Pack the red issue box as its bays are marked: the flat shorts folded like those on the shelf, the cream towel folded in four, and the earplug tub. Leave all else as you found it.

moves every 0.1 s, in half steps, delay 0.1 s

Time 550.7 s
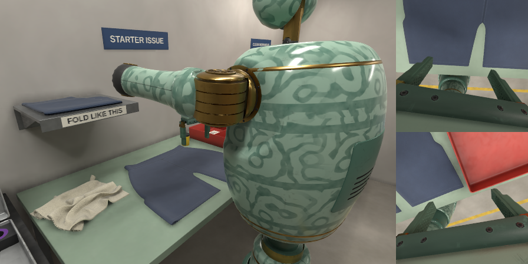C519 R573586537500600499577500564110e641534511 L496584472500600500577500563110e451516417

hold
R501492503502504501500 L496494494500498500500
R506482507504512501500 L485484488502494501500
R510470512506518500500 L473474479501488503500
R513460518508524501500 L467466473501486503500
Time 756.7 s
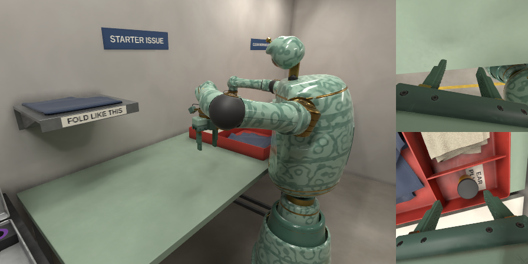C519 R560600662498600502429498571082e626551629 L508589465500600500586500551060e519534394

R523440455499514497500
R524444451499514497500
R526452448496518499500
R529460445496522499500
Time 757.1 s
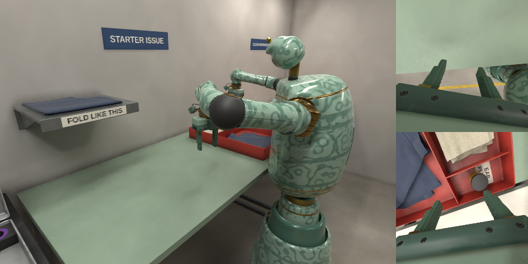C519 R564590653499600502436498577082e631548628 L508589465500600500586500551060e519534394

R531466439498526499500
R533472435498528499500e537498492
R534478432498530499500
R532480431498530499500
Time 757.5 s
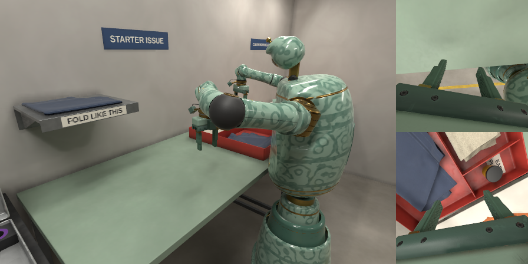C519 R571582638499600502455498589082e641547626 L508589465500600500586500551060e519534394

R535482430496530499500
R535480430496532499500
R535480430498532499500
R533480429497530501500
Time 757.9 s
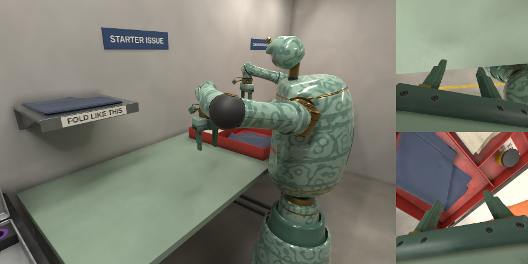C519 R577578626500600501473499596082e646545623 L508589465500600500586500551060e519534394

R533480429497530501500
R535480430498530499500
R535482430498530499500e531458475
R532482431496530499500e531454473
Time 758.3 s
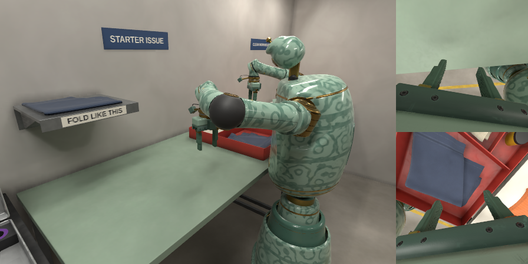C519 R585574609500600502498498600082e655538618 L508589465500600500586500551060e519534394

R527484444496524499500
R519488460497516501500
R510494480497508501500
R503498492
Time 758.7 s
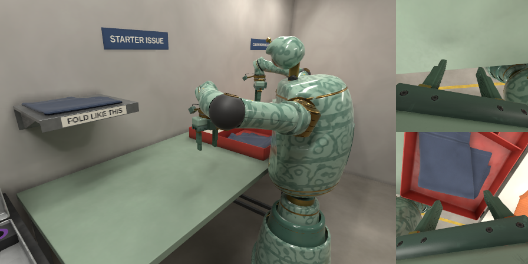C519 R589571601500600501510499599082e658533615 L508589465500600500586500551060e519534394

hold
hold
hold
hold
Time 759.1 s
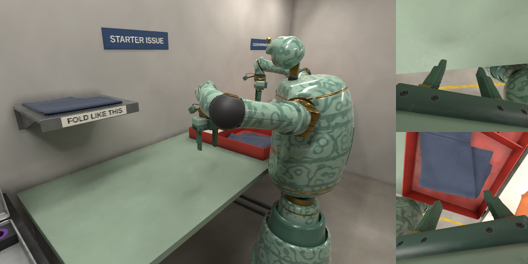C519 R589571600500600500511500599082e659533615 L508589465500600500586500551060e519534394

hold
hold
hold
hold
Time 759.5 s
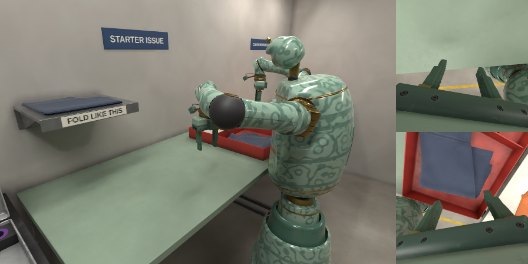C519 R589571600500600500511500599082e659533615 L508589465500600500586500551060e519534394

hold
hold
hold
hold
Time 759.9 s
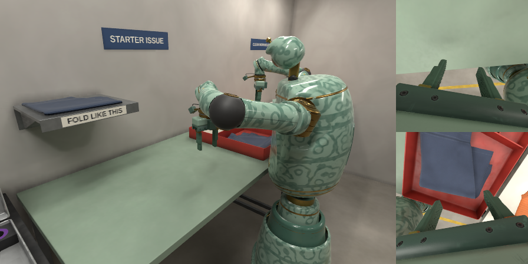C519 R589571600500600500511500599082e659533615 L508589465500600500586500551060e519534394

done
